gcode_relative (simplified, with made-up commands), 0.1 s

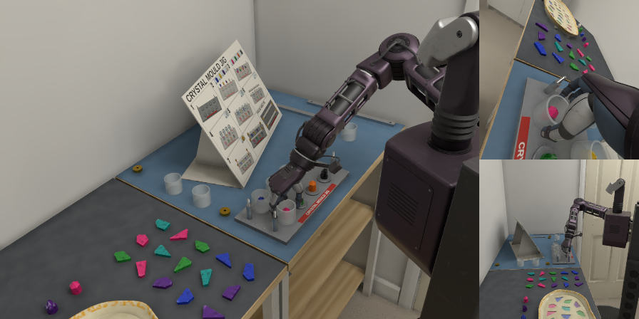R 337 146 45, 0 0 -100, -1 100 0, 36, tips 13 5 104, 12 71 105, 5 37 54, -8 34 48, -18 34 44. Base. Camera -375 555 759, 76 -32 -57, -42 -90 -6

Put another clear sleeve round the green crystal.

G91 G1 X0.0 Y0.0 Z0.0 A0.0 B0.0 C0.0 S35.7
M100 (middle) 0.0 -0.4 0.9
M100 (ring) 0.0 -0.5 1.6
